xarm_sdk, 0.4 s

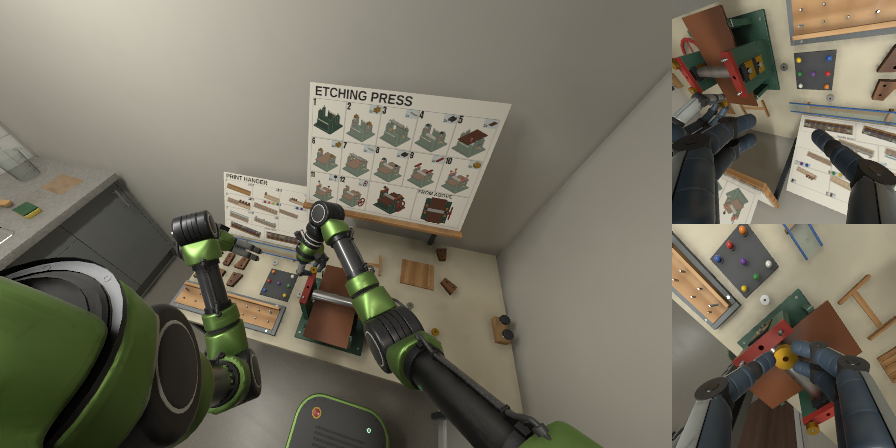R 488 203 1101, 1 -1 -100, 82 -57 1, 16, tips 0 -17 144, 12 16 145, -12 16 146. L 458 403 1173, 32 -40 -86, 24 91 -33, 60, tips 0 39 145, 12 -38 146, -12 -37 146. Base. Camera 109 24 1833, 62 16 -77, 26 -97 0
right.set_servo_cartesian([488.2, 203.2, 1101.1, 179.4, 0.1, 55.3])
right.set_gripper_position(107)
right.move_thumb(0.0, -17.0, 144.2)
right.move_index(11.5, 16.0, 145.4)
right.move_middle(-11.5, 15.8, 145.9)
left.set_servo_cartesian([457.9, 402.5, 1173.5, -158.7, 22.6, 173.8])
left.set_gripper_position(402)
left.move_thumb(0.0, 39.1, 145.1)
left.move_index(11.5, -38.0, 146.4)
left.move_middle(-11.5, -37.3, 146.3)
base.move(0.0, 0.0, 0.0)

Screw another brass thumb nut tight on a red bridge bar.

right.set_servo_cartesian([486.5, 217.8, 1086.6, 179.9, -0.1, 60.4])
right.set_gripper_position(7)
right.move_thumb(0.0, -5.6, 139.5)
right.move_index(11.5, 5.3, 141.1)
right.move_middle(-11.5, 6.8, 142.2)
left.set_servo_cartesian([457.3, 401.3, 1174.1, -158.7, 22.7, 173.7])
left.set_gripper_position(403)
left.move_thumb(0.0, 39.3, 145.1)
left.move_index(11.5, -38.3, 146.4)
left.move_middle(-11.5, -37.0, 146.0)
base.move(0.0, -0.1, 0.0)
